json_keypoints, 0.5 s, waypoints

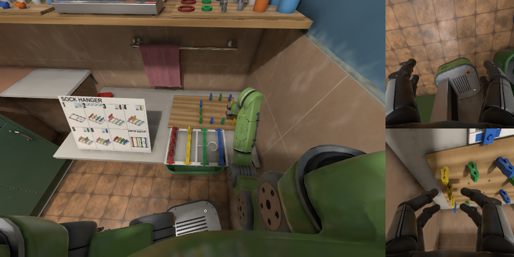R 554 -363 912, 48 -20 -85, 40 92 0, 42, tips 18 -29 147, 18 29 147, -18 29 147, -18 -29 146. L 83 439 684, 0 0 -100, 91 -42 0, 126, tips 18 74 147, 18 -74 147, -18 -74 147, -18 74 147. Base. Head -12 54. Camera 103 -15 1471, 57 -12 -81, -20 -98 0
{"right": {"points": [496.6, -338.9, 1014.4, 541.7, -391.8, 911.7, 566.3, -334.7, 911.9], "thumb": [18.4, -29.1, 146.9], "index": [18.4, 29.2, 146.6], "middle": [-18.4, 28.8, 146.7], "ring": [-18.4, -28.7, 146.4]}, "left": {"points": [83.0, 439.3, 804.1, 149.7, 408.5, 684.3, 17.2, 470.1, 683.8], "thumb": [18.4, 74.0, 146.6], "index": [18.4, -74.0, 146.6], "middle": [-18.4, -74.1, 146.5], "ring": [-18.4, 74.1, 146.5]}, "base": [0.0, 0.0, 0.000], "head": [-0.202, 0.949]}

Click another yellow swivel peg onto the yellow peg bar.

{"right": {"points": [496.2, -350.3, 1004.2, 541.2, -403.9, 901.8, 566.0, -346.9, 901.8], "thumb": [18.4, -28.5, 146.9], "index": [18.4, 29.3, 146.6], "middle": [-18.4, 28.3, 146.6], "ring": [-18.4, -28.8, 146.4]}, "left": {"points": [83.1, 440.0, 803.7, 149.7, 409.2, 683.9, 17.3, 470.8, 683.5]}, "base": [-0.4, 0.1, 0.000], "head": [-0.198, 0.949]}
